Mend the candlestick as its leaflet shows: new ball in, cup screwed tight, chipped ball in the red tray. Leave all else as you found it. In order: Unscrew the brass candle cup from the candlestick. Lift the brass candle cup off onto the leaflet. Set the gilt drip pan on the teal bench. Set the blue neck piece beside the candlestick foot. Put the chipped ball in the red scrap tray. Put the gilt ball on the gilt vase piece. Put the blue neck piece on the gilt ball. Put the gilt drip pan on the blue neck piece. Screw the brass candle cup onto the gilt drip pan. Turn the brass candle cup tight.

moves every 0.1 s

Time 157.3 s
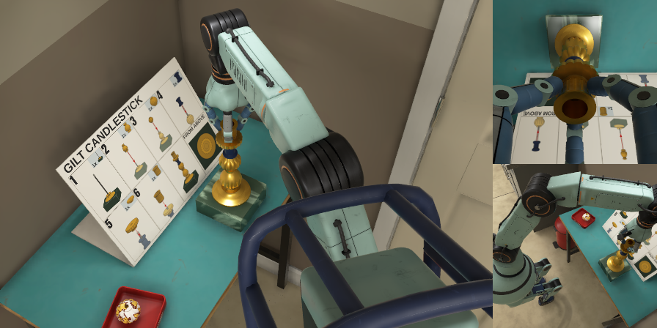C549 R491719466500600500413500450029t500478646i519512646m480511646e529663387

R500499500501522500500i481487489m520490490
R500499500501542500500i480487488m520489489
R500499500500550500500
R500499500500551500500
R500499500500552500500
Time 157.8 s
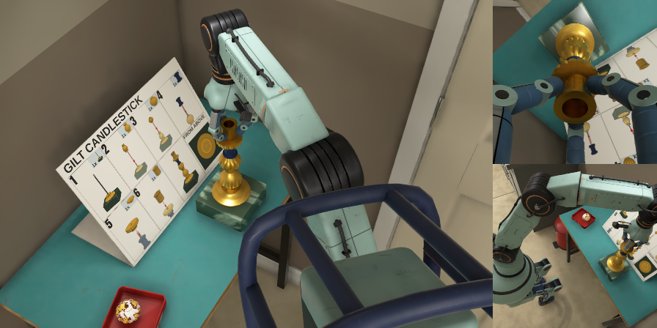C549 R491719466500600500402500519028t500478646i520510646m481512646e529663387

R500499499500551500500
R500499500500552500500t500516492i479490488
R500499500500552500500
R500499500500552500500m518488490
R500499500500550500500
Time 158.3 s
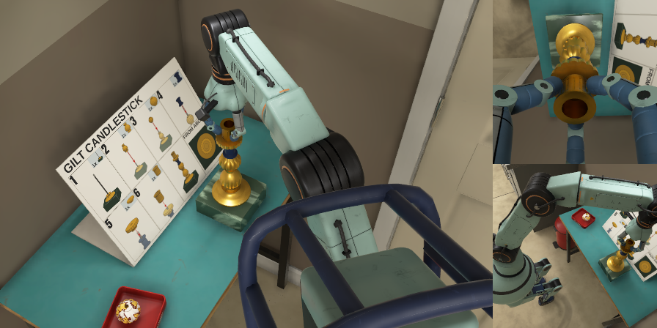C549 R491719466500600500461500592028t500478646i519511646m481512646e529663387

R500499500500541500500
R500499500500531500500
R500499500500526499500
R500499499500525499500
R500499499500526500500
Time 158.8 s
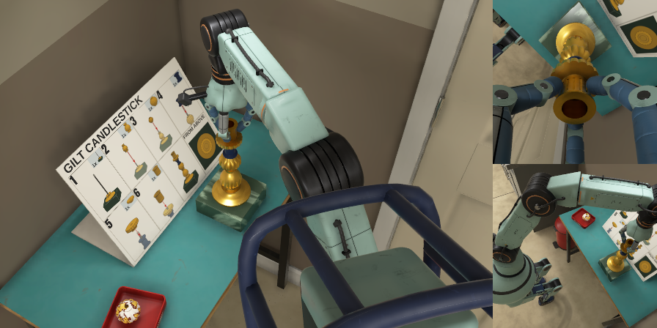C549 R491719466500600500522500598028t500478646i519511646m481512646e529663387

R501499500500526500500
R500499500500526500500
R500499500500525500500m518487490
R500499500500526500500
R500499499500526500500
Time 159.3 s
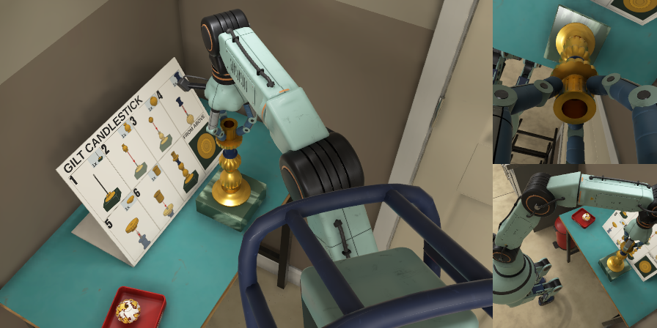C549 R491719466500600500566500575028t500478646i519510646m481512646e529663387

R500499499500525500500
R500499500500525500500
R500499500500526500500
R500499500500526500500i478491489m517485490
R500499500500526499500
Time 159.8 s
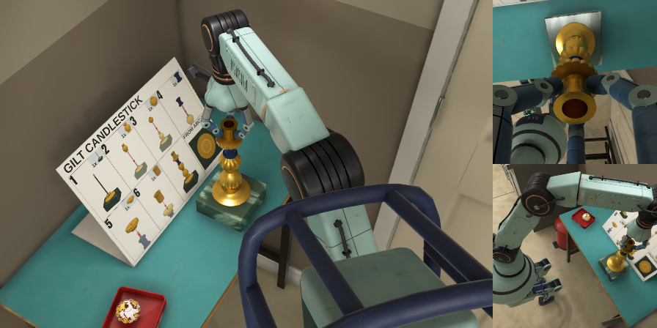C549 R491719466499600500593500536028t500478646i520510646m482513646e529663387

R500499499500524499500
R500499499500518500500
R500499500500512500500i477493489m516484490
R500499500500510500500
R500500500500499500500
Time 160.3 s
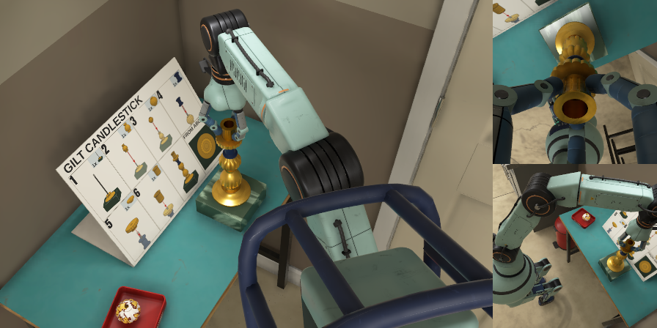C549 R491719466500600500600500506028t500478646i520509646m482513646e529663387

Ri476495489m515482490
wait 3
Rt500514494i480495491m514485491
Rt500506498i491498497m506493497
Rt500499500i501500500m499500500
Rt500497500i502501500m498501500
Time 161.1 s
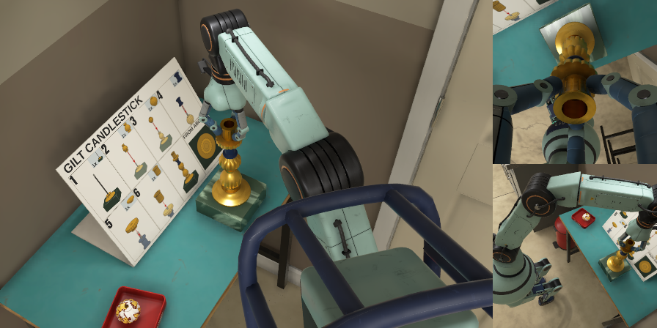C549 R491719466500600500599500511030t500477646i521510646m481513646e529663387

Rt500496500i503503500m496502500
Rt500491500i507506500m491504500
Ri507506500m492503500
Rt500495500i505504500
R500499500m498500500
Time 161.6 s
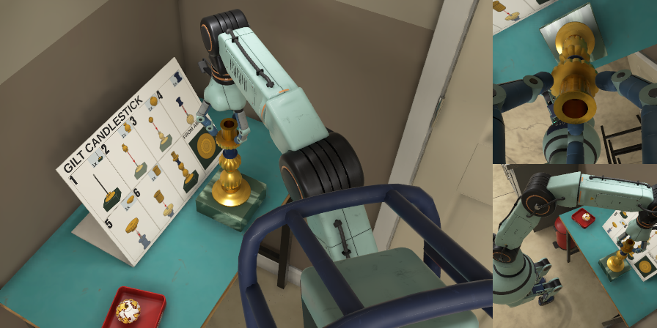C549 R491719466500600500599500510048t500468646i528515646m473517646e529663387

R500491500
R500480499t500496500i504502500m496502500
R502471496501500500500t500487500i511507500m489506500
R505468492502500501500i510506500
R511473480506500504500
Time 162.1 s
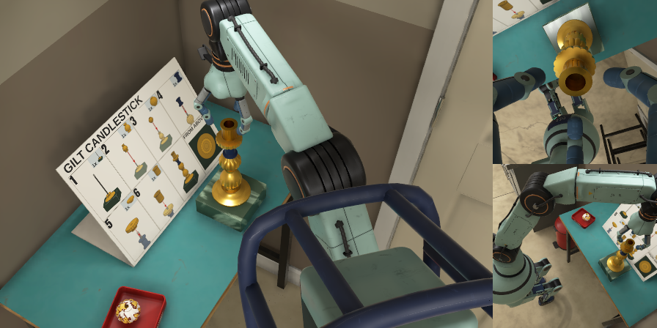C549 R492707464499600502599501510069t500457646i537521646m464521646e530661386

R518485466511500506500
R524491456514500508500
R525494453515500508500
R523495456514500507500
R522496460512500507500
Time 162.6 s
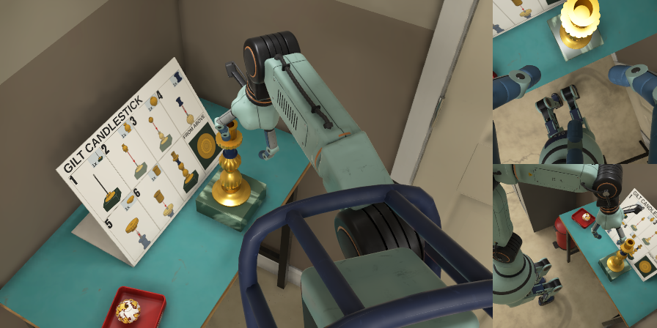C549 R503702443485595527599512512075t500454646i539522646m461523646e546648346

R515498473508500504500
R506499489
R500500500500500500500
hold
hold
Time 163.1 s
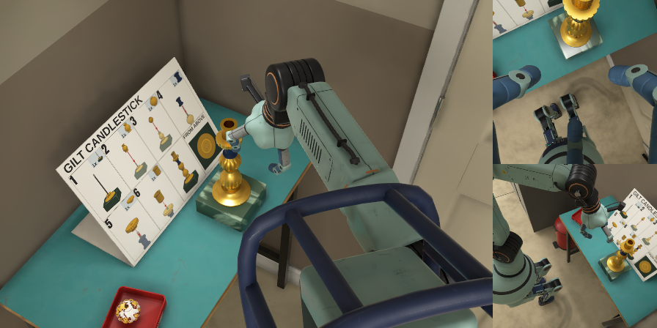C549 R507701436481592533598516513075t500454646i539522646m461523646e550648334

hold
hold
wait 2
R500501500
hold
hold
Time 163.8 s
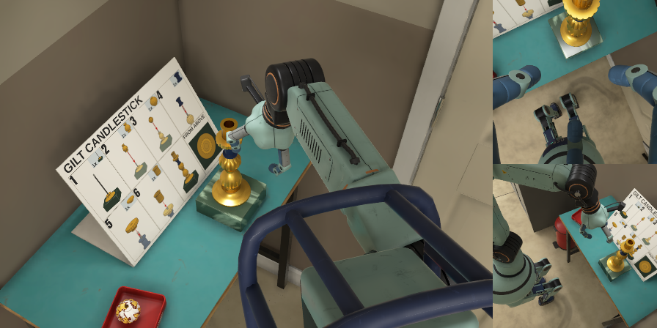C549 R507701436481592533598515513075t500454646i539522646m461523646e550648334

hold
hold
hold
hold
hold
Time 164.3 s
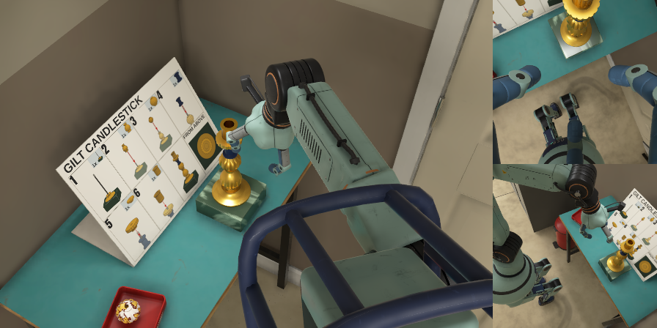C549 R507701436481592533598515513075t500454646i539522646m461523646e550648334

hold
hold
hold
hold
hold
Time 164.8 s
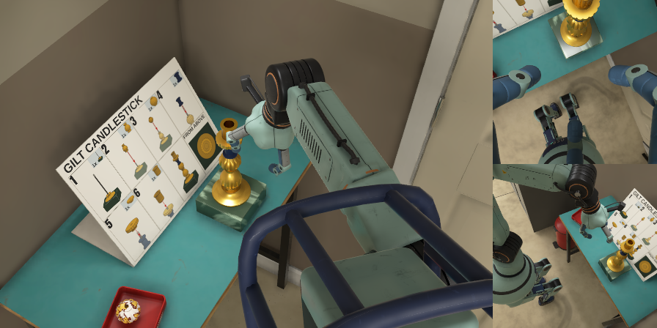C549 R507701436481592533598515513075t500454646i539522646m461523646e550648334

done
